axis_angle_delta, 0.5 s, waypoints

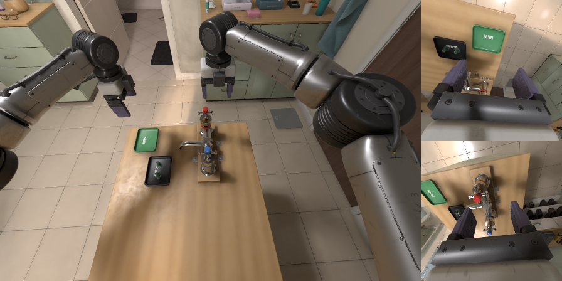R 659 -52 234, 1 0 -100, 1 -100 0, 68. L 656 248 207, 0 0 -100, 100 1 0, 90. Base. Camera 231 -4 592, 56 -4 -83, -6 -100 0

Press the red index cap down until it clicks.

right position: 0.0 -4.0 2.0; rotation: -0.46 0.85 0.27 0.3; gripper: 9.0
left position: 0.0 0.0 0.0
base: 0.0 0.0 0.0
